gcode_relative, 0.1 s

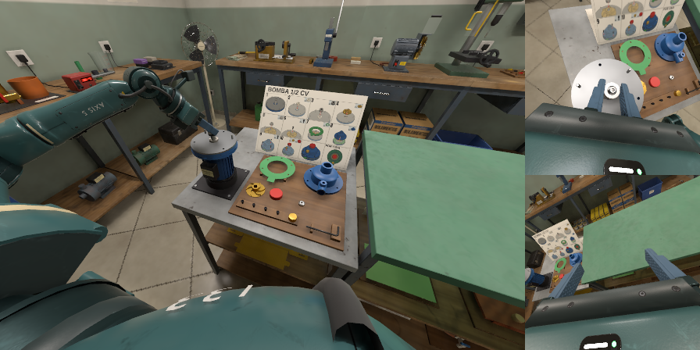R 214 -502 483, 86 4 -50, -4 -99 -14, 110. L 533 362 227, 56 -33 -76, -50 -86 0, 26. Base. Head 20 42. Camera 107 29 497, 69 26 -68, 35 -94 0

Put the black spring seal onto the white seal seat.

T2 G91 G1 X0.0 Y0.0 Z-1.6 A0.0 B0.0 C0.0 S0.3
